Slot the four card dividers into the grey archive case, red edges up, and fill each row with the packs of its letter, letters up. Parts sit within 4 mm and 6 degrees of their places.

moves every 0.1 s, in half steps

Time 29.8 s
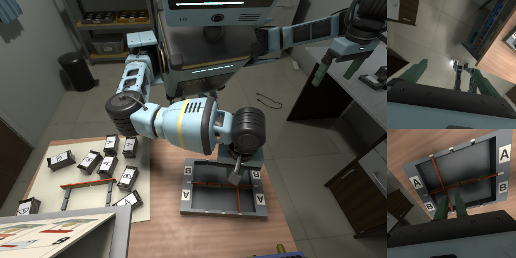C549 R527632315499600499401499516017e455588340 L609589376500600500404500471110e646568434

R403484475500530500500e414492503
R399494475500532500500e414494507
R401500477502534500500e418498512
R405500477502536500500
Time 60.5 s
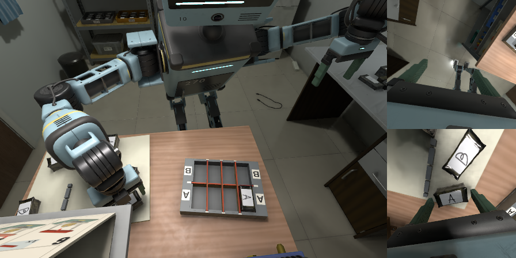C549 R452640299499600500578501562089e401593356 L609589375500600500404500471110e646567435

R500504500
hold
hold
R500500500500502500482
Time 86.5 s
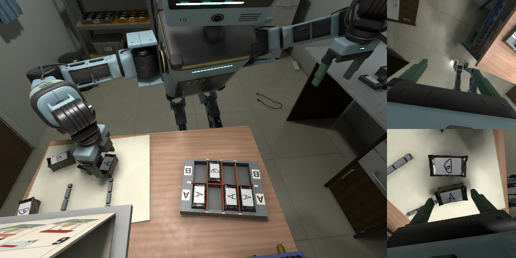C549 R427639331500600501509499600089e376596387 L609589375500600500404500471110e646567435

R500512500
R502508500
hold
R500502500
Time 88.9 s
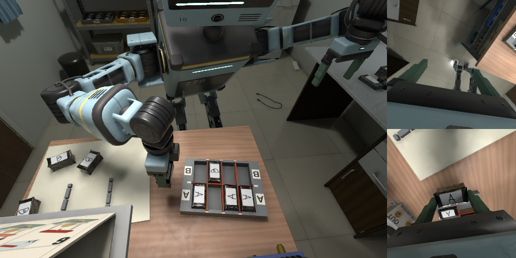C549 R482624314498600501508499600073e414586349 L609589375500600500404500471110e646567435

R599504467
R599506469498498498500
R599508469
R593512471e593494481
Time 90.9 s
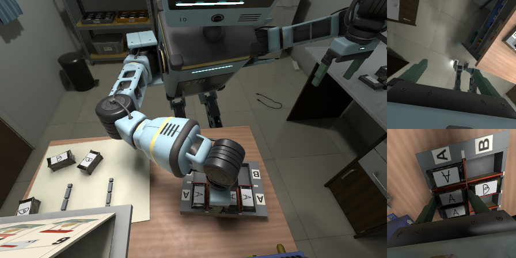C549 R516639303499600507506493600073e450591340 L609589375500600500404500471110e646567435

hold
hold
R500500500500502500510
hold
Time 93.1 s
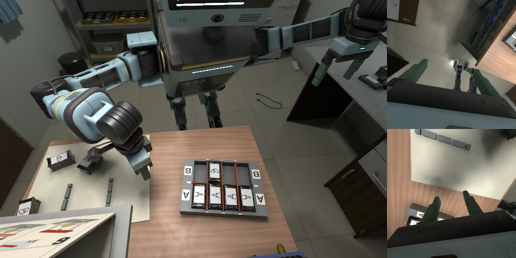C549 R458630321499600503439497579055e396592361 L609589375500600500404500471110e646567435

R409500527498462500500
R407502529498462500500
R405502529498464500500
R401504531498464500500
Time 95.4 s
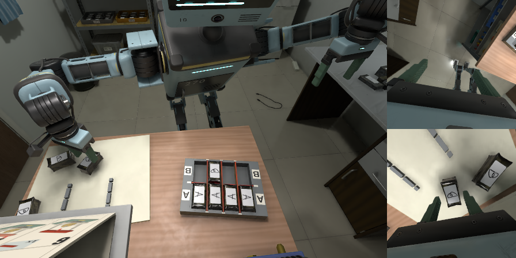C549 R411636335499600500406499534055e372597399 L609589375500600500404500471110e646567435

R500522500500498500500
R500516500
R500510500
hold
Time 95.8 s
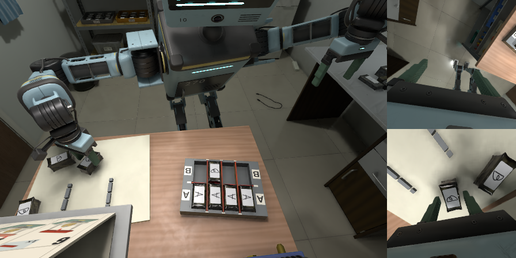C549 R411640335499600500406499533055e371597400 L609589375500600500404500471110e646567435

R500502500
R500502500500500500482
hold
hold
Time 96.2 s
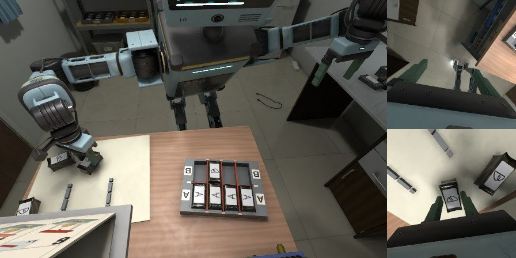C549 R411641335499600500406499533043e371597400 L609589375500600500404500471110e646567435

hold
R500496500500500500497
R500486500
R502470500
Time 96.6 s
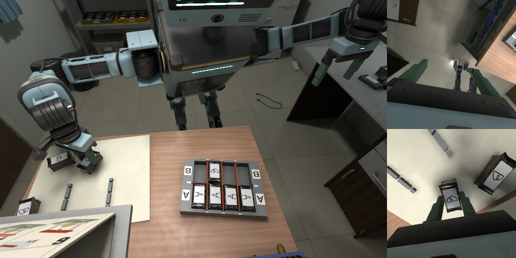C549 R411639335499600500406499533038e372597399 L609589375500600500404500471110e646567435

R506450500
R516438498
R542444495500498500500
R572456492500496500500
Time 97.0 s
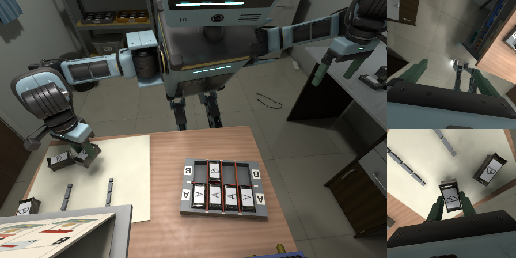C549 R414629334499600500406499533038e373596394 L609589376500600500404500471110e646567435

R592476491500494500500e530488431
R602492491500494500500e534484429 Le502504498
R606500491500494500500e542486427
R606500489500494500500e548488423
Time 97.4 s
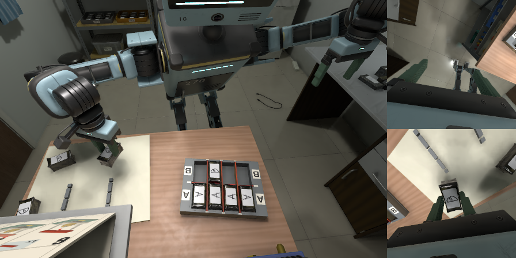C549 R437624332499600500404499528038e381593379 L609589375500600500404500471110e646568434

R606500489502494500500e554488424
R606500489500494500500e560486426
R604500489500492498500e566486432
R604500489500492498500e570488436
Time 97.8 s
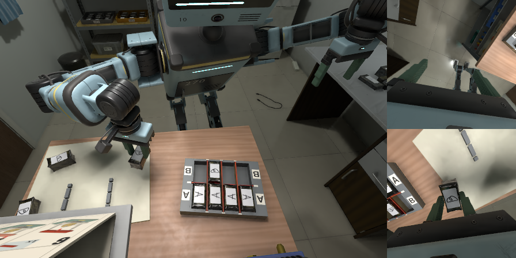C549 R461624330499600500403499523038e395590362 L609589375500600500404500471110e646568434

R606500489500492500500e576486438
R606500489500492500500
R606500489500494500500
R606500489498494498500
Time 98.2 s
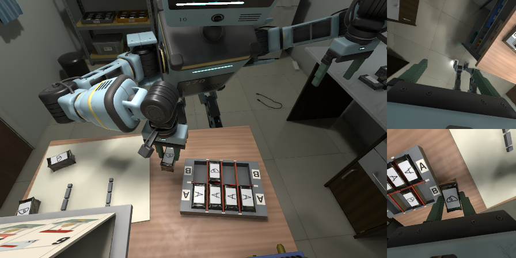C549 R484625328498600500402498518038e414588349 L609589375500600500404500471110e646568434

R604502489498492498500
R604502489500492500500
R606504489500494500500
R606504489500494498500e599492481
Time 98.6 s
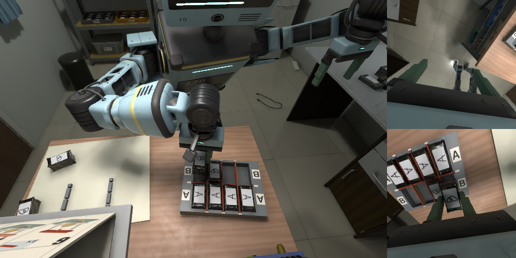C549 R505625326498600500401498513038e435587342 L609589375500600500404500471110e646568434

R604506489500494498500e596488489
R602508489498494500500
R600512491498494500500
R590516491
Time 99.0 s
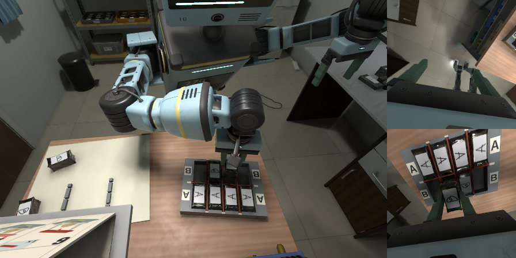C549 R531627323498600500400498508038e458586341 L609589375500600500404500471110e646568434

R562518492500498498500
R534518495
R514510496
hold
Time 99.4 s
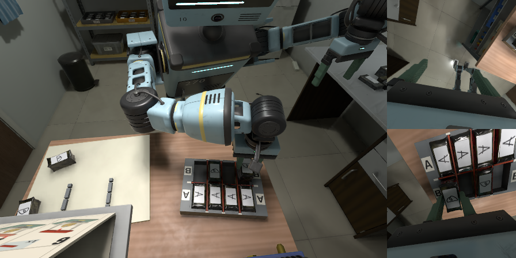C549 R540630322499600500400499507038e467587342 L609589375500600500404500471110e646568434

R500500500
hold
hold
R498506500500498500500
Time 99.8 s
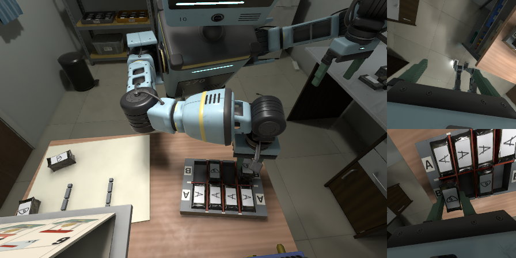C549 R540631322499600499400499507038e467587342 L609589375500600500404500471110e646568434

R498514502
R498520502
R500522500
R500522500
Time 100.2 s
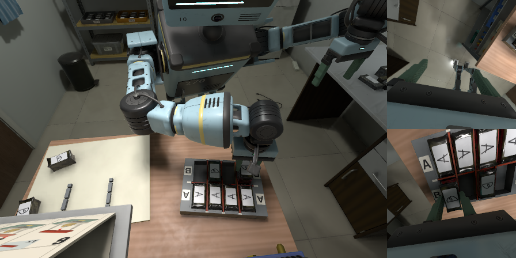C549 R540634322499600499400499506038e466589341 L609589375500600500404500471110e646568434

R500522500
R500522500
R500520500
R500514500
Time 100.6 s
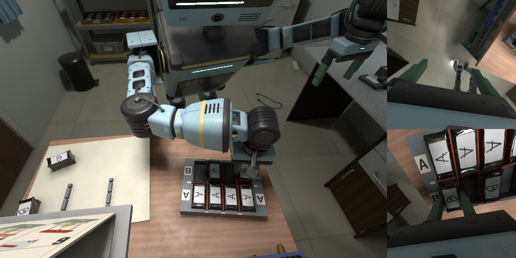C549 R540639323499600500400499506038e466592341 L609589375500600500404500471110e646568434

R500510500
hold
hold
hold
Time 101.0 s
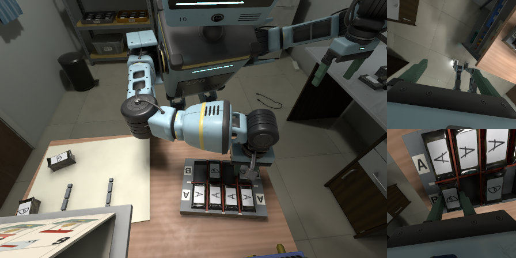C549 R540641322499600500400499506038e466592341 L609589375500600500404500471110e646568434

R500500500500500500510
hold
hold
hold
R500492500
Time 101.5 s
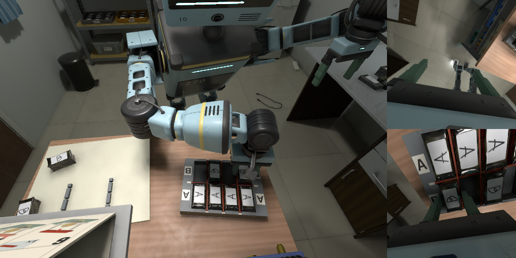C549 R540641322499600499400499506048e466592341 L609589375500600500404500471110e646568434

R500478500
R490464498
R470454495498504500500
R440458488500510500500
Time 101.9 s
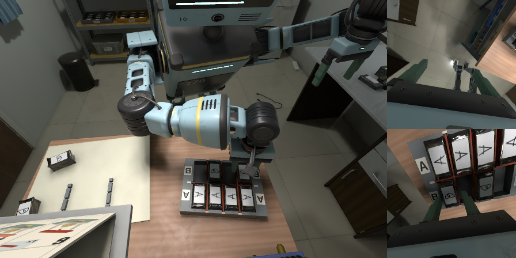C549 R537633322499600499400499507048e463589341 L609589375500600500404500471110e646568434

R412474483500514500500
R399490481500518500540
R395496481500520500540
R395500481500520500540
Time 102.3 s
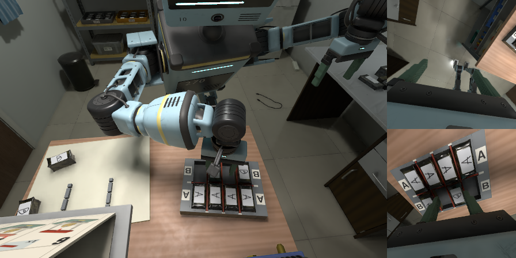C549 R519630318499600499402500518057e444588340 L609589375500600500404500471110e646568434

R395500481502522500500e410498515
R393500481502524500500
R393500481500524500500
R395500481500526502500
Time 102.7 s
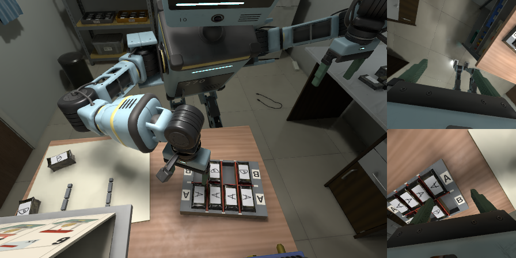C549 R496630314500600499406500535089e423589345 L609589375500600500404500471110e646568434

R395500479500526502500
R395500479500526500500
R395500481500526500500
R395500481500526500500e437502540
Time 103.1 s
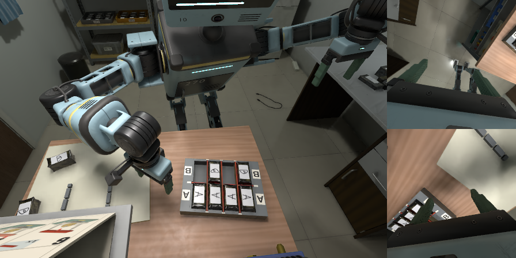C549 R469630309499600499417500555089e407591352 L609589375500600500404500471110e646568434

R395500481500526500500e443502540
R395500481500526500500e451500539
R395502481500528500500
R395502479500528502500
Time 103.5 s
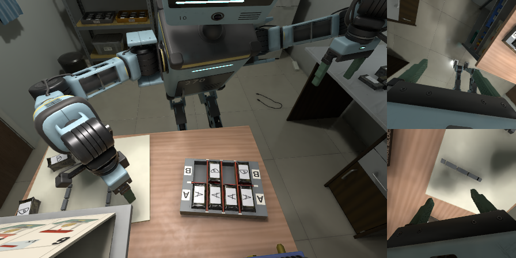C549 R446630305500600499430500571089e396591361 L609588375500600500404500471110e646567434

R395502481502526502500
R395500479500524500500
R395502479498524500500
R395502481500524500500
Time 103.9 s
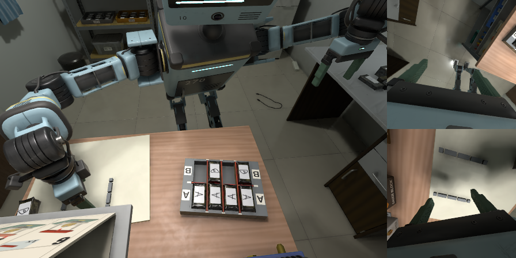C549 R423630300500600500445500583089e389593368 L609589375500600500404500471110e646567434

R395502481500522500500
R397502481500522500500
R395504481500520502500
R399506479500518502500
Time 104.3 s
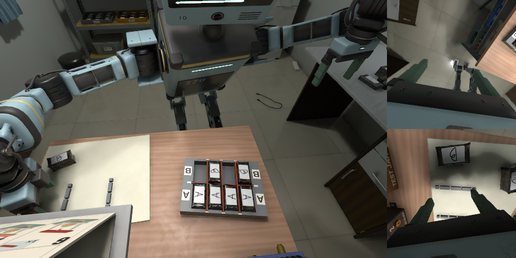C549 R399631296500600500459499591089e387593370 L609589375500600500404500471110e646567434

R403508479500516500500
R420508484498512500500
R446510490498508502500
R472508493
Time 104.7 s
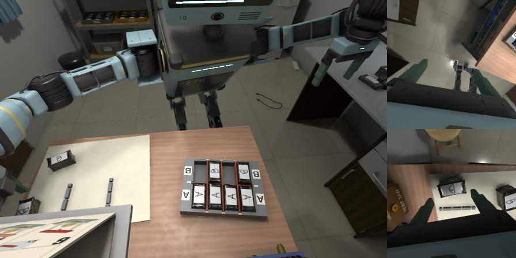C549 R382633293500600500468500595089e389593368 L609589375500600500404500471110e646567434

hold
hold
hold
hold
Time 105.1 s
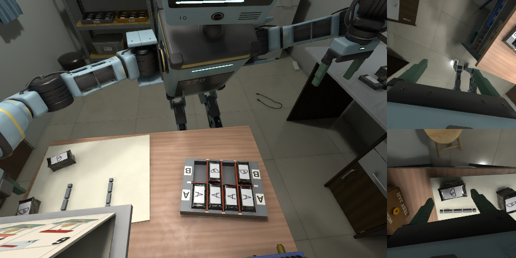C549 R380633292499600500468500595089e389593368 L609589375500600500404500471110e646567434

R500508502
R500516504
R500522504502502500500
R500524502
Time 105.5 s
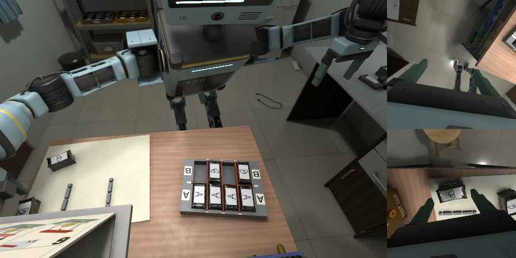C549 R380636293499600501469499595089e388594368 L609589375500600500404500471110e646567434

R500520500
R500516500
R500510500
hold
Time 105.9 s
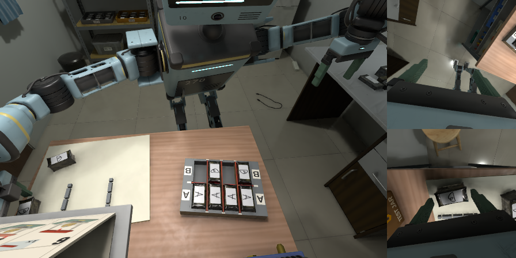C549 R381640293499600501469499595089e388595369 L609589375500600500404500471110e646567434

R500502500
R500502500500500500482
hold
hold
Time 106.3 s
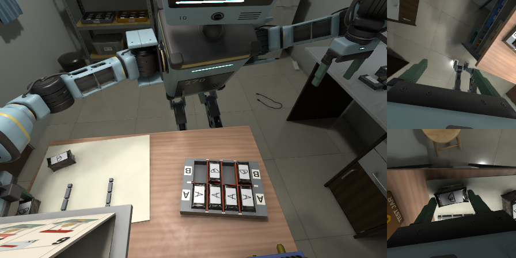C549 R380640293499600501469499595073e388596369 L609589375500600500404500471110e646567434

R500500500500500500497
R500498500
R500486500
R500470500
R504450502e502478496
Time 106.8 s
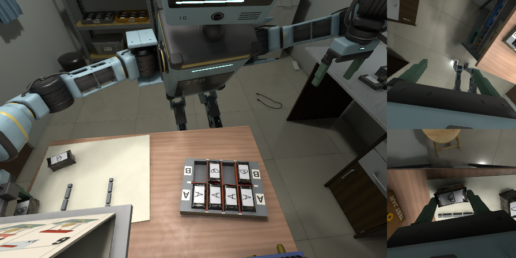C549 R380637293499600501469499595073e388595368 L609589375500600500404500471110e646567434

R514438504e502476496
R542440507500502500500e502482502
R568456512500504502500e498488508
R587474519500506502500
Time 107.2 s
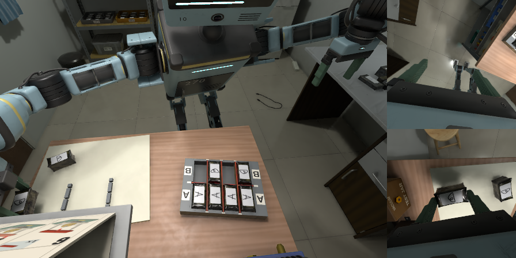C549 R387626294499600500470499596073e388590369 L609589375500600500404500471110e646568434

R599490521502506500500
R603498521500506498500
R603500521500508498500
R603500521502508498500
